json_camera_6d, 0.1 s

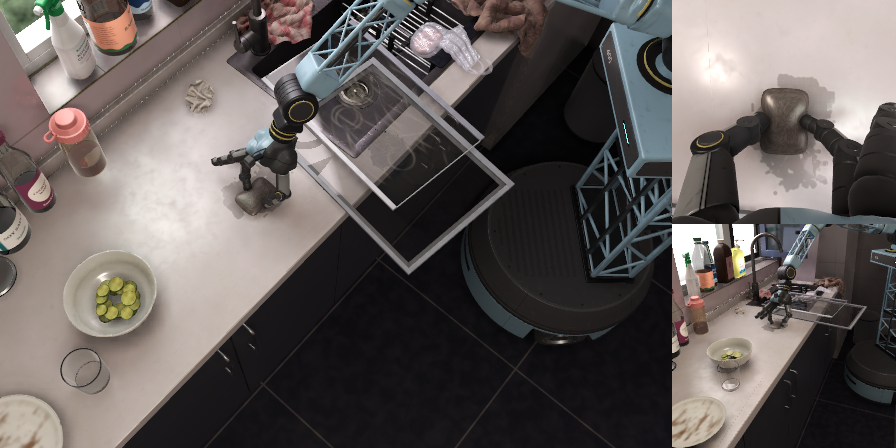R -184 -77 1639, -36 68 64, -71 -64 28, 42, tips 0 -33 176, 30 121 161, 0 32 179, -30 121 160. Camera 2289, 3 -44 -90
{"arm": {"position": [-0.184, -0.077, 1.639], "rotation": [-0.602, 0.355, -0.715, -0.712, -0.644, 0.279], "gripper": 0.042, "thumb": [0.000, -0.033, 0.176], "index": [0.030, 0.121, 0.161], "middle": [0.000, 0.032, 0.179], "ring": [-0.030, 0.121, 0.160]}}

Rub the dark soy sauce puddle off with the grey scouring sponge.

{"arm": {"position": [-0.173, -0.094, 1.649], "rotation": [-0.602, 0.356, -0.714, -0.713, -0.643, 0.281], "gripper": 0.027, "thumb": [0.000, -0.031, 0.175], "index": [0.030, 0.122, 0.159], "middle": [0.000, 0.028, 0.178], "ring": [-0.030, 0.122, 0.158]}}
